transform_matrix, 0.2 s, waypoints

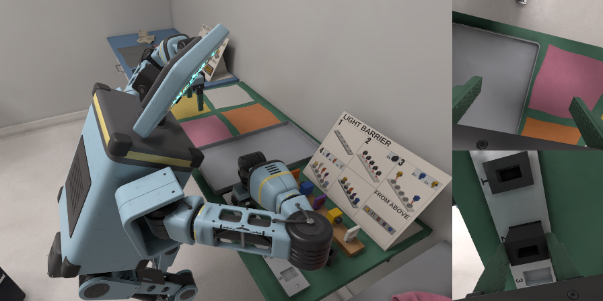R 365 -179 54, 0 -1 -100, 100 0 0, 44. L 346 236 284, 1 0 -100, 1 100 0, 110. Base. Camera 4 -721 830, 35 70 -62, 89 -45 0
right matrix: 0.001 1.000 -0.002 0.365 1.000 -0.001 -0.011 -0.179 -0.011 -0.002 -1.000 0.054; gripper: 0.044
left matrix: -1.000 0.007 0.007 0.346 0.007 1.000 -0.005 0.236 -0.007 -0.005 -1.000 0.284; gripper: 0.110
base: 0.000 0.000 0.000

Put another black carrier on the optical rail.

right matrix: 0.002 1.000 -0.002 0.365 1.000 -0.002 -0.011 -0.179 -0.011 -0.002 -1.000 0.049; gripper: 0.038
left matrix: -1.000 0.007 0.008 0.346 0.007 1.000 -0.005 0.236 -0.008 -0.005 -1.000 0.284
